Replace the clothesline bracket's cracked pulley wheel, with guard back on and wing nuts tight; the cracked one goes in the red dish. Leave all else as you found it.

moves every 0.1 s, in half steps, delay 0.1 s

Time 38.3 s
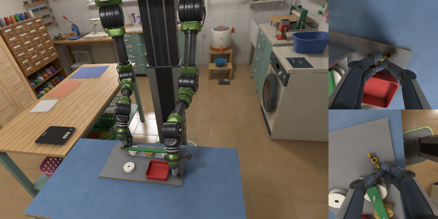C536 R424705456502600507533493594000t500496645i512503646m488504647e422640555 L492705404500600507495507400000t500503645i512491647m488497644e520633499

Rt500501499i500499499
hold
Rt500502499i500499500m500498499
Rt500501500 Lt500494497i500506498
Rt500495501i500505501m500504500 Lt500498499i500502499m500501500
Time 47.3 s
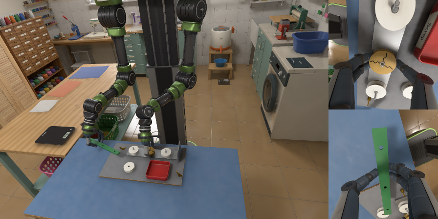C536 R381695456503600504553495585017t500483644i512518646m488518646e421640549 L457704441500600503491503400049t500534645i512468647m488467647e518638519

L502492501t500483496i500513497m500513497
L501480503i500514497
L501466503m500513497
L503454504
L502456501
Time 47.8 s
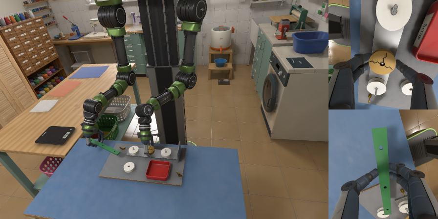C536 R381695456503600504553495585017t500483644i512518646m488518646e421640549 L457700441500600503491503400046t500532645i512468647m488468646e519638519

L502470501
L505486491500494500500
L513494477500484500500
L526498446498464499500
L541498409498440499500
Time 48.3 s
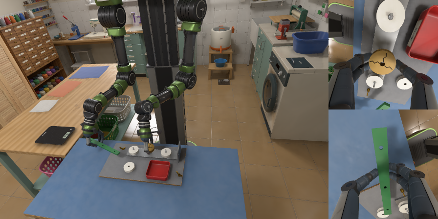C536 R381695456503600504553495585017t500483644i512518646m488518646e421640549 L459695438500600503497503400046t500532645i512468647m488468646e518638518

L553500380497422498500
L559502366496414500500
L556506378494422499500
L544506408495440497500
Rt500526488i500476489m500477489 L528506445497464498500
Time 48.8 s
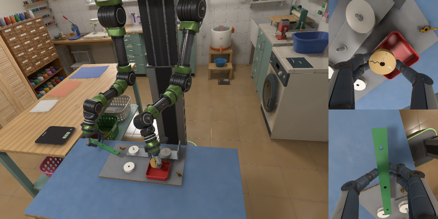C536 R380695456503600504553495585017t500483644i512518646m488518646e421640549 L468696415499600501546502411046t500532645i512468647m488468646e510632501

L514502476498482499500
hold
hold
hold
L502498501
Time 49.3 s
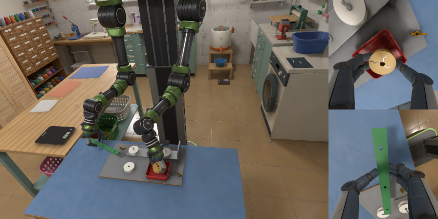C536 R381695456503600504553495585017t500483644i512517646m488517646e421640549 L472697408500600500560500420046t500532645i512468647m488468646e507629494

hold
L501502503
L500506504
L499512506
L500518504
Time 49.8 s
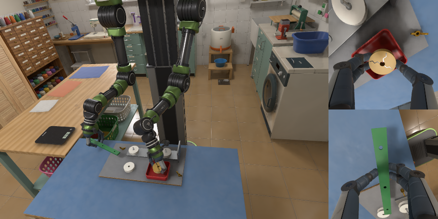C536 R381695456503600504553495585017t500483644i512517646m488517646e421640549 L472698408500600500560500420046t500532645i512468647m488468646e507629494

L501524503
L502528501
L500526500
L502520501
L502512501
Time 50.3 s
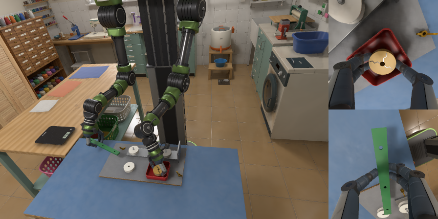C536 R381695456503600504553495585017t500483644i512517646m488517646e421640549 L471704408500600500560500420046t500532645i512468647m488468646e506628493

L501506503
hold
hold
hold
L503500502t500492499i500507499m500507499
Lt500499500i500500501m500501500
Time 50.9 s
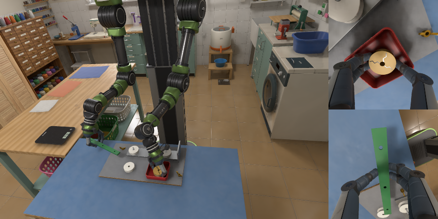C536 R381695456503600504553495585017t500483644i512517646m488517646e421640549 L471705408500600500560500420046t500532645i512469647m488468646e506628493

Lt500501500i500498500m500498500
Lt500502500i500497500m500497500
Lt500503500i500496500m500496500
Lt500506500i500493500m500494500
Lt500506500i500493500m500494500
Li500493500m500494500
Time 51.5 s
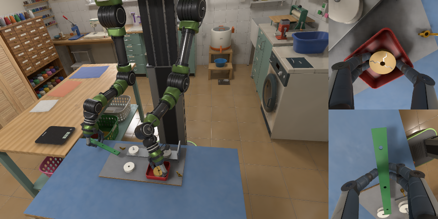C536 R381695456503600504553495585017t500483644i512517646m488517646e421640549 L472705408500600500560500420056t500537645i512464646m488463646e506628493

Li500494500
Lm500497500
L501492503
L501480503
L501466503i500501500m500501500
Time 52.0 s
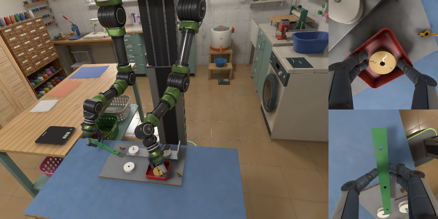C536 R381695456503600504553495585017t500483644i512517646m488517646e421640549 L472705408500600500560500420065t500540645i512459646m488459646e506628493

L502454501i500503500m500502500
L499456502500502500500
L495470502500504500500m500502500
L477486508500514500500
L448496515500528500500
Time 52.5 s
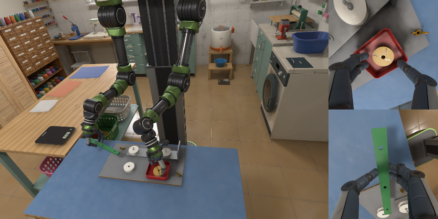C536 R381695456503600504553495585017t500483644i512517646m488517646e421640549 L471697408500600500559500419063t500540645i512460646m488460646e507629494

L410498526500548500500
L370498536500566500500
L351500541500576500500
L349506542499578502500
L372512537499566502500
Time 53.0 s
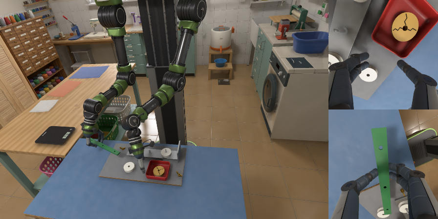C536 R381695456503600504553495585017t500483644i512517646m488517646e421640549 L451697413501600500526500404063t500540645i512461646m488461646e501627496

L408514527499550502500
L446510516499530502500
L476506510
R503498502
hold
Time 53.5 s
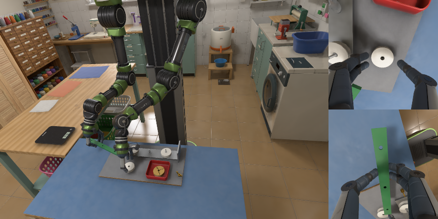C536 R380695456503600504553495585017t500483644i512517646m488517646e421640549 L431700418501600500491500400063t500540645i512461646m488461646e493623495

hold
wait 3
Rt500525488m500476488 L504498500
hold
hold
L503498502500502500500
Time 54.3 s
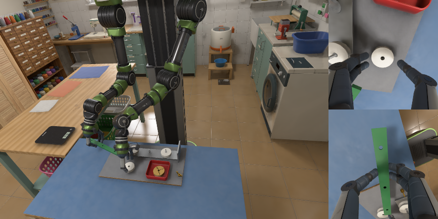C536 R381695456503600504553495585017t500483644i512517646m488517645e421640549 L431700418500600500491500400063t500540645i512461646m488461646e493623495

hold
hold
L502508501t500503500i500497500m500497500
L501518503
L499526502
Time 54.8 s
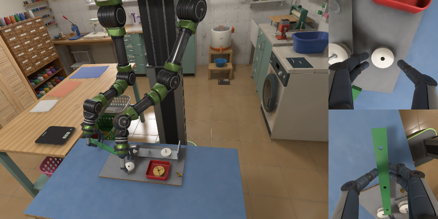C536 R381695456503600504553495585017t500483644i512517646m488517645e421640549 L431700418500600500491500400065t500541645i512460646m488460646e493624495

L501526503i500499500m500499500
L502520501
L502514501
hold
hold
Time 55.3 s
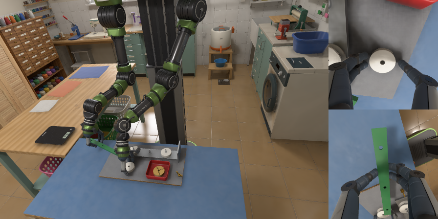C536 R380695456503600504553495585017t500483644i512517646m488517645e421640549 L431705418500600500491500400068t500543645i512458646m488458646e491622493

hold
L503498502t500495500i500504500m500504500
Li500505500m500505500
Lt500495500i500505500m500505500
Lt500495500i500505500m500505500
Lt500495500i500505500m500505500
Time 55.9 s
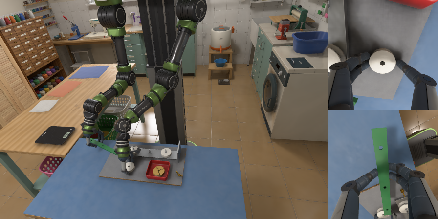C536 R381695456503600504553495585017t500483644i512517646m488517645e421640549 L431706418500600500491500400059t500538645i512462646m488463646e491622493

Lt500495500i500505500m500505500
Lt500495500i500505500m500505500
Lt500499500i500501500m500501500
Lt500493499i500505499m500504499
Lt500487497i500509498m500509498
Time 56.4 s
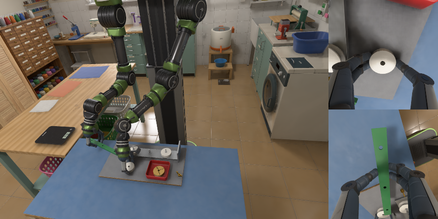C536 R380695456503600504553495585017t500483644i512517646m488517645e421640549 L431706418500600500491500400052t500535645i512466647m488466647e491622493

L502496501t500483496i500513498m500513498
L502486501i500512498m500512498
L504470505t500485497i500514498m500514498
L516452513
L533440527502500501500
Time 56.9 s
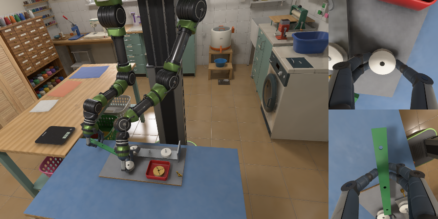C536 R380695456503600504553495585017t500483644i512517646m488517645e421640549 L431703418500600500491500400046t500531644i512468646m488468646e492623494

L564448554i500513497
L591464575504500500500
L610486591
L612498592505500498500
L593508576
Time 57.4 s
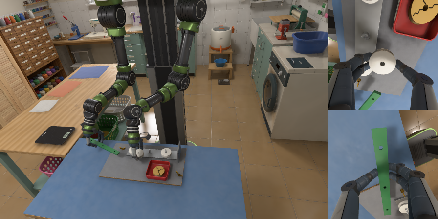C536 R381695456503600504553495585017t500483644i512517646m488517645e421640549 L447695432500600501491501400046t500532645i512468646m488468646e507634508

L564510554
L536508529
hold
hold
hold
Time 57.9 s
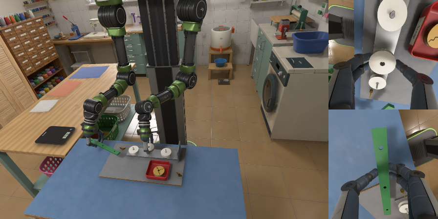C536 R381695456503600504553495585017t500483644i512517646m488517645e421640549 L458696441500600503491503400046t500532645i512468646m488468646e519638519

hold
L501506503
L498516503498500499500
L498524503
L499528502
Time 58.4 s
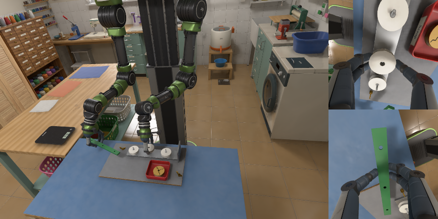C536 R381695456503600504553495585017t500483644i512517646m488517645e421640549 L457698441501600503491503400046t500532645i512468646m488468646e519638519

L502526501
L502522501
L502514501
L502508501
L501504503
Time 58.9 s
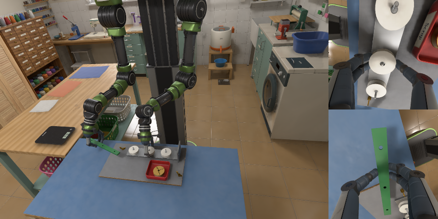C536 R381695456503600504553495585017t500483644i512517646m488517645e421640549 L457703441501600502491503400046t500532645i512468646m488469646e518638519

hold
hold
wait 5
L501500503t500492499i500506499m500506499
Lt500499500i500501500m500501500
Lt500501500i500499500m500498500
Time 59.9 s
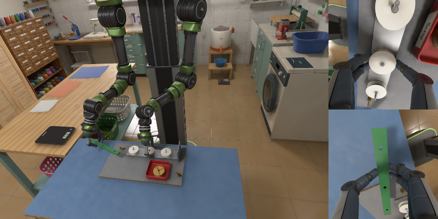C536 R381695456503600504553495585017t500483644i512517646m488517645e421640549 L457703441501600502491502400047t500532645i512468646m488468646e518638519

Lt500502500i500497500m500497500
Lt500503500i500496500m500496500
Lt500507500i500493500m500493500
Lt500507500
Lt500505500i500496500m500496500
hold
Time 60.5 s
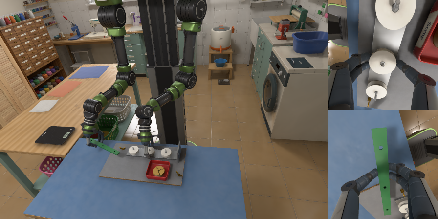C536 R381695456503600504553495585017t500483644i512517646m488517645e421640549 L457704441501600502491502400058t500538645i512463647m488463647e518638519

hold
L502492501
L502482501
R506496501 L502462501
R519492499500498500500 L501440503
R542490494500494500500 L506426497
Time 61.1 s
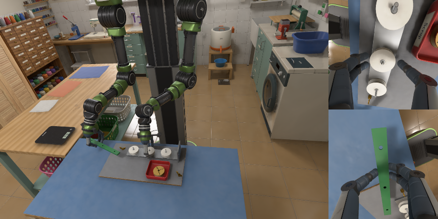C536 R381695456503600504553495585017t500483644i512517646m488517645e421640549 L457701441501600502491502400064t500541645i512460647m488460647e519638519

R570490489501490498500 L518426485
R602494481501484498500 L541440463502500501500
R634496473501478498500 L568464435
R660498467500474500500 L594482408504500500500
R677498465499472497500 L616494386504500500500
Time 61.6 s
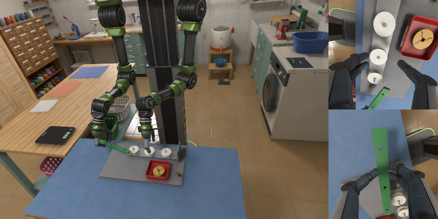C536 R397694453503600505545494589017t500483644i512517646m488517645e422640550 L463687435500600503491503400064t500541645i512460647m488460647e519638518

R680498465499472497500 L621502380504500500500
R671498467499474497500 L617512384
R651500471499478497500 L598524406503502499500
R624500478499482497500 L572540432
R590502486499486497500 L543544460
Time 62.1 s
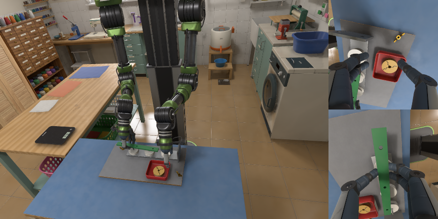C536 R431694446502600505528494596017t500483644i512517646m488517645e424640545 L485688413500600507490507401064t500541645i512460647m488460647e520635505

R557504493501490498500 L521536482
R529504498 L506520497
R512502500
R504500500499500497500
hold
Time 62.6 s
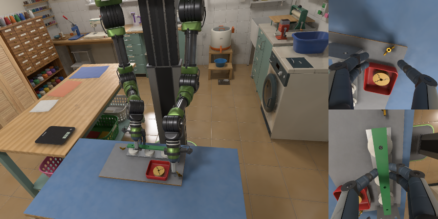C536 R447695443502600506520494598017t500483644i512517646m488517645e426639540 L493696405500600507490507401064t500541645i512460647m488460647e521634501

R499498502
hold
R499500502
R501506503499498502500
R501508503
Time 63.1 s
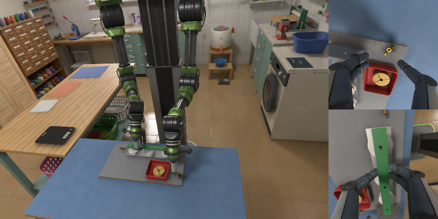C536 R447695443503600506520494598017t500483644i512517646m488517645e426639541 L493696405501600507490507401064t500541645i512460647m488460647e521634501

R501510503
R501508503
R501508503
hold
hold
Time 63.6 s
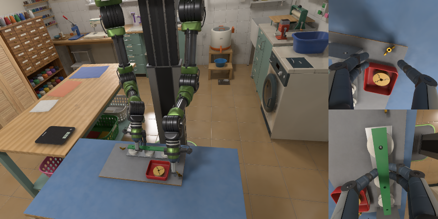C536 R447697443502600506519494598017t500483644i512517646m488517645e426639541 L493696406501600507490507401064t500541645i512460647m488460647e521634501

hold
R499504502t500525489m500476488
R499508502
R499512502
R500512500
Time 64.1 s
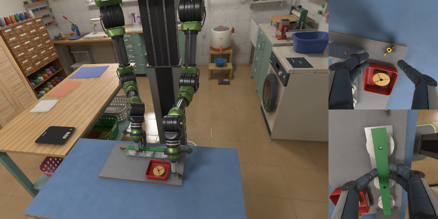C536 R447698443502600506519494598017t500482645i512517646m488517645e426639541 L493696406501600507490507401064t500541645i512460647m488460647e521634501

R500510500
R501506503
hold
hold
L500498500
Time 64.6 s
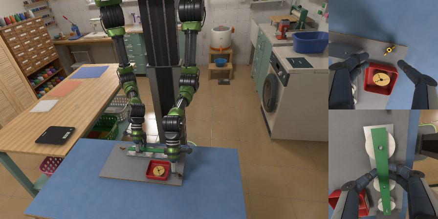C536 R447701443502600505519494598017t500482645i512516645m488516645e426639541 L493696406501600507490507401064t500541645i512460647m488460647e521634501

hold
hold
Rt500520492i500483493m500482492 Lt500496500i500504500m500504500
Rt500507498i500494498m500494498 Lt500488500i500512500m500512500
R500486500t500499500i500501500m500501500 L499508502
R500474500t500498500i500502500m500502500 L499518502t500488500i500512500m500512500
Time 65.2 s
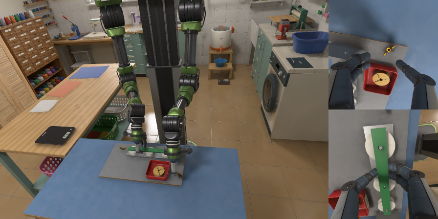C536 R447701443502600505519494598018t500481645i512517646m488517645e426639541 L493696405501600507490507401057t500537645i512463647m488464647e521634501

R500460500t500497500i500503500m500503500 L499522502t500489500i500512500m500512500
R498454503t500497500i500503500m500503500 L499520502t500499500i500502500m500502500
R483464509499506502500 Lt500495499i500504499m500504499
R462480520500512500500t500498499i500503500 Lt500496500i500504500m500504500
R429492534502522501500t500498500m500502501 L501500503t500496499i500504499m500504499
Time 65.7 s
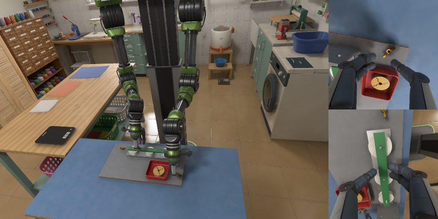C536 R446693444502600505521495598027t500477646i512521646m488521645e425639541 L492700405501600507490507401031t500525645i512476646m488476646e521634501

R399498547502532501500i500502501m500502501 Lt500499501i500502501m500502501
R390502551502534501500i500502501m500502501 Lt500499500i500501500m500501500
R398510548502532501500 Lt500496499i500503499m500504499
R429524534502522501500m500501500 Lt500499500i500501500m500501500
R460538519502514501500m500501500 Lt500497499i500504499m500504499
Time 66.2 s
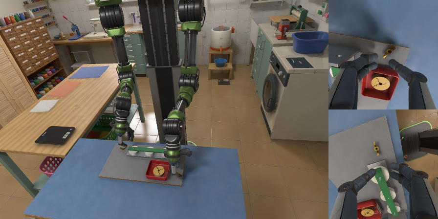C536 R425693453503600506542493591031t500475646i512524647m488523646e423640551 L492700405501600507490507401022t500520644i512481646m488481646e521634501

R483538509 Lt500501500i500500501m500500501
R495528504 Lt500497499i500503499m500503499
Lt500501501i500499500m500500501
Lt500497500i500503499m500503499
Lt500502502i500499501m500498501
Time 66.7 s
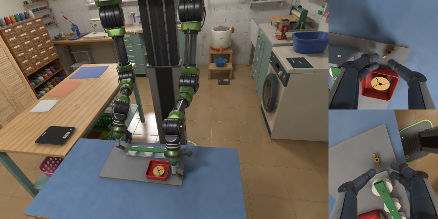C536 R422700454503600506545493589031t500475646i512524647m488524646e422640553 L493700405501600507490507401019t500519644i512482646m488483646e521634501

Lt500501501i500499501
hold
R500500500500498500500t500504500i500496500m500496500 L500500500t500499500m500499500
R498500499500488500500t500505500i500495500m500495500 L500510500t500499500
R497500498500478500500t500505500i500495500 L500522500m500501500
R497500498499472502500t500503499i500498499m500499499 L501526503500502500500
R497502498499474502500t500506498i500495499m500496499 L501522503
